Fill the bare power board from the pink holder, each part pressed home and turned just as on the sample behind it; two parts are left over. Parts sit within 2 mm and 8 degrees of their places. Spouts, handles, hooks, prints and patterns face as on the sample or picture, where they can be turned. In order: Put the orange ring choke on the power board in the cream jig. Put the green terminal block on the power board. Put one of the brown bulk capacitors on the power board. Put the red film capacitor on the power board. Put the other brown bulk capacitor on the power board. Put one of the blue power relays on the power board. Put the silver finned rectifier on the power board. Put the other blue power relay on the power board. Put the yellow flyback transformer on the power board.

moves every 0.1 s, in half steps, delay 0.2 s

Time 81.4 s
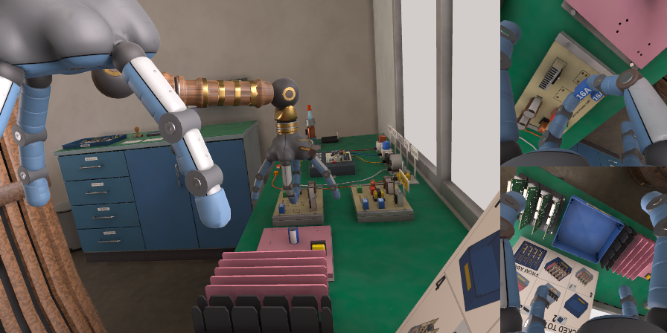C515 R465526326500600500548500588195t500390679i609500679m500609679r391500679e361463315 L518592495499600500474500404022t500521678i615500677m500479678r384500677e419495473

L499510502501496498500
hold
hold
hold
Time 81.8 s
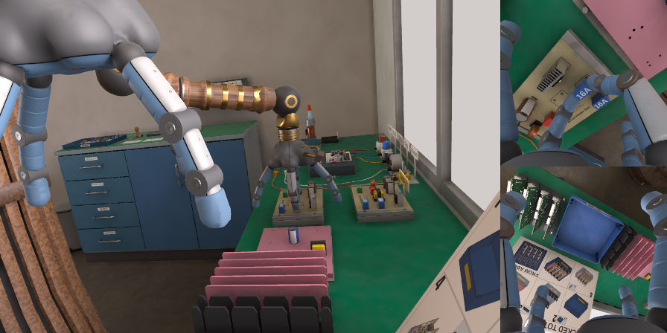C515 R465526326500600500548500588195t500390679i609500679m500609679r391500679e361463315 L519596496500600500482500402022t500521678i615500677m500479678r384500677e422494473

L497504501
L497512501500502500500
L498516499
L497514501
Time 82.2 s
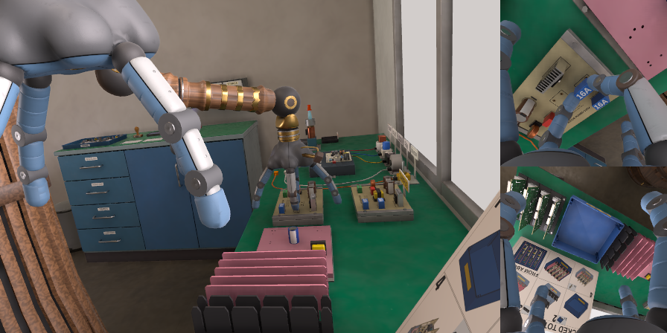C515 R465526326500600500548500588195t500390679i609500679m500609679r391500679e361463315 L519597496500600500482500402022t500521678i615500677m500479678r384500677e422494473

L497518501
L497524501
L497528501
L497532503
